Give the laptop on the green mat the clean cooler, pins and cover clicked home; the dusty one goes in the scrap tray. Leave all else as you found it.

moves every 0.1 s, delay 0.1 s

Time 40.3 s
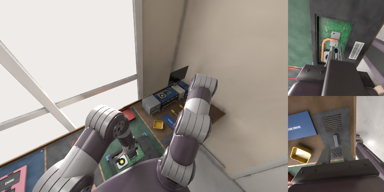C545 R563695341500600500555500417036e559568333 L480698307499600500555500417011e475573295

R499499499 L498512499
L499507499
L500505499
L500503499
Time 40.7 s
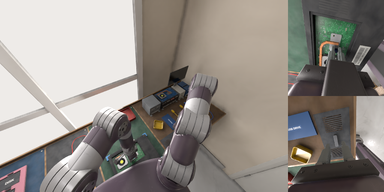C545 R563695341500600500555500417036e559568333 L480703307500600500556500417011e475577296

hold
hold
L500505499
L500509499
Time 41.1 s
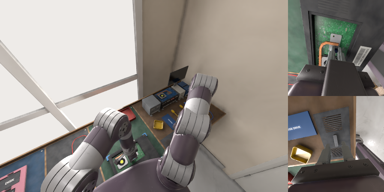C545 R563695341500600500555500417036e559568333 L480704307500600500555500417011e476577296

L501509499
hold
hold
L501503499
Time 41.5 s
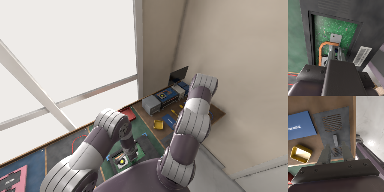C545 R563695341500600500555500417036e560568334 L480704307499600500556500417011e476578297

L501498499
hold
L501497499
hold
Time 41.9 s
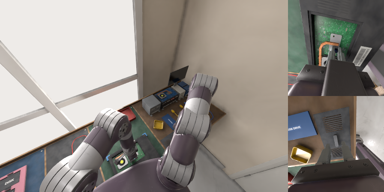C545 R563695341500600500555500417036e559568333 L480704306499600500555500417011e476577296

hold
L501497499501500499513
hold
L500498498500500500500
hold
